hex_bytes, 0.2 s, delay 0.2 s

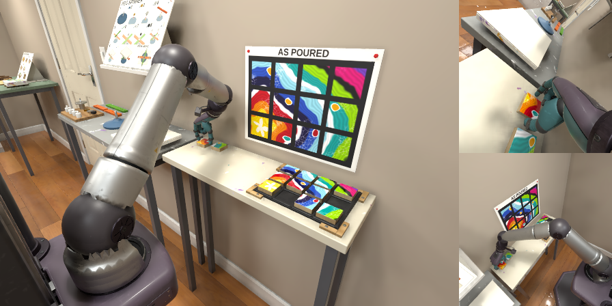R -117 414 961, 5 100 5, -76 0 65, 37, tips 15 11 124, 15 83 125, 7 43 74, -10 40 66, -22 39 59. Base. Camera 437, -1 45 89, 100 2 0

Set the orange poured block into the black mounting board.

800800800800800800A3580081E8008007DA800800800800800800800800800800800800800
